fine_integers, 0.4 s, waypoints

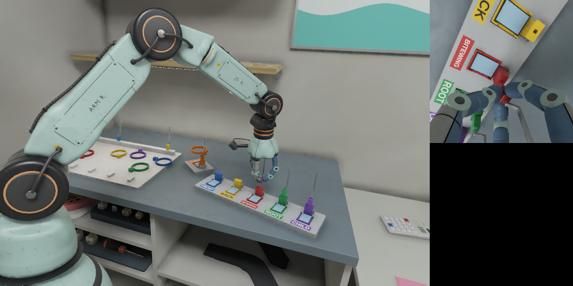R 413 -384 85, 11 -2 -99, 96 -27 12, 7, tips 0 -7 147, 12 7 145, -12 6 145. Base. Camera -365 -470 487, 89 28 -35, 31 -95 4
41348,-38433,8548,24332,18411,1167,668,0,-687,14711,1230,659,14506,-1166,619,14482,0,0,0

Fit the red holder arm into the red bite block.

41442,-38456,8049,24345,18410,1165,0,0,-45,14396,177,158,13904,12,121,13830,-1,0,0
